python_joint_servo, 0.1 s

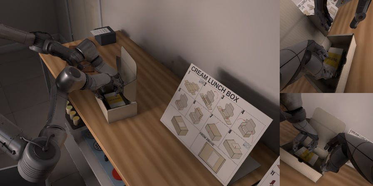R joints 43 50 -60 126 11 -67 77, 622 -104 150, 27 20 -94, 93 18 31, 53, tips 13 17 134, 25 85 136, 6 86 135, -11 85 131. L joints 48 28 -54 102 35 -71 36, 657 -1 74, 0 0 -100, -81 59 0, 50, tips 13 -16 135, 26 -83 136, 7 -82 135, -12 -82 131. Torso joints 728. Base. Camera 418 -1110 920, 26 75 -60, 94 -33 0
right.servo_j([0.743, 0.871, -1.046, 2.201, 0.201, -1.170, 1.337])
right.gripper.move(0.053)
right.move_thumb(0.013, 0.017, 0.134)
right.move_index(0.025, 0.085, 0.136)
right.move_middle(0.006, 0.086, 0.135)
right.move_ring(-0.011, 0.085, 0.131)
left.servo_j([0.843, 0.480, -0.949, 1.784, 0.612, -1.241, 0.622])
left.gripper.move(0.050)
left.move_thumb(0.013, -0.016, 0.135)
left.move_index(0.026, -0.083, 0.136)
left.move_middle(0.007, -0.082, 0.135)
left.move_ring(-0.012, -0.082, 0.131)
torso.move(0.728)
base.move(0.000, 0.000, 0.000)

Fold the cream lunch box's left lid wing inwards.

right.servo_j([0.805, 0.970, -1.064, 2.191, 0.397, -1.037, 1.181])
right.gripper.move(0.046)
right.move_thumb(0.013, 0.024, 0.134)
right.move_index(0.025, 0.080, 0.136)
right.move_middle(0.007, 0.083, 0.135)
right.move_ring(-0.011, 0.084, 0.131)
left.servo_j([0.838, 0.541, -0.892, 1.927, 0.610, -1.378, 0.727])
left.gripper.move(0.049)
left.move_thumb(0.013, -0.017, 0.135)
left.move_middle(0.007, -0.083, 0.135)
